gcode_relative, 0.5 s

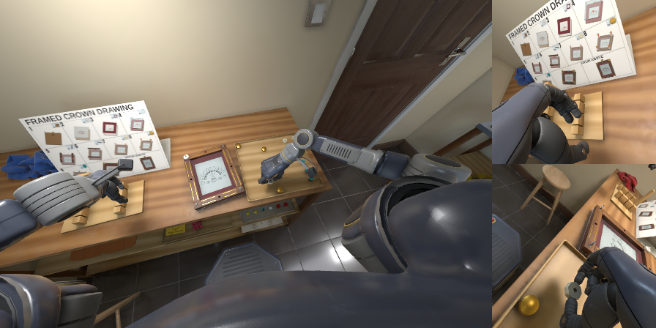R 381 -184 844, 0 0 -100, -11 99 0, 11, tips 17 28 106, 17 65 108, 6 44 67, -10 41 59, -22 40 54. L 372 310 1001, 0 0 -100, -87 -50 0, 35, tips 15 -22 124, 24 -71 125, 7 -72 125, -10 -40 66, -21 -39 60. Base. Head -13 57. Camera 100 -16 1466, 53 -12 -84, -22 -97 0

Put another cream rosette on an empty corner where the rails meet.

T1 G91 G1 X-9.3 Y115.3 Z23.6 A0.0 B0.0 C0.0 S8.6
T1 M100 (ring) -1.1 1.0 1.1
T2 G91 G1 X0.0 Y0.3 Z-0.1 A0.0 B0.0 C0.0 S34.8
